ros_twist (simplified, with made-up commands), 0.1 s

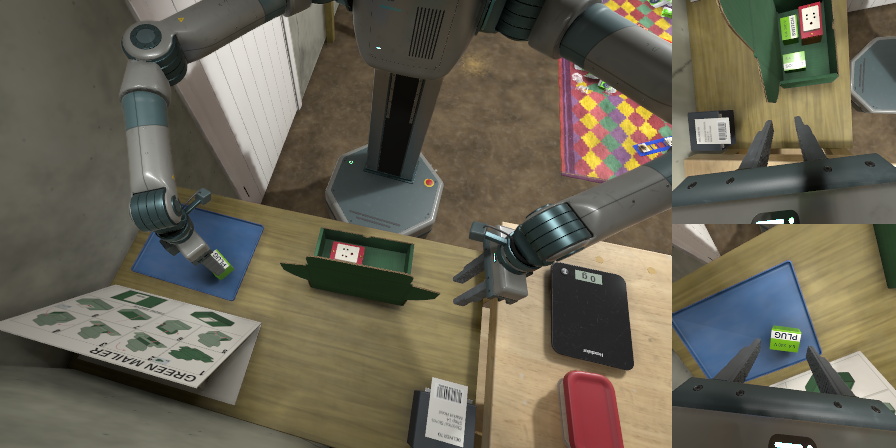R 737 -322 89, 0 0 -100, 47 88 0, 84. L 648 271 172, 17 -22 -96, -98 -16 -14, 40. Base. Camera 897 99 896, -39 -16 -91, -32 95 -3

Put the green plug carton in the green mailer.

right_twist: {linear: {x: 0.004, y: 0.001, z: -0.066}, angular: {x: 0.00, y: 0.00, z: 0.00}}
right_gripper: {position: 0.084}
left_twist: {linear: {x: 0.000, y: 0.000, z: 0.000}, angular: {x: 0.00, y: 0.00, z: 0.00}}
left_gripper: {position: 0.040}
cmd_vel: {linear: {x: 0.000, y: 0.000}, angular: {z: 0.00}}
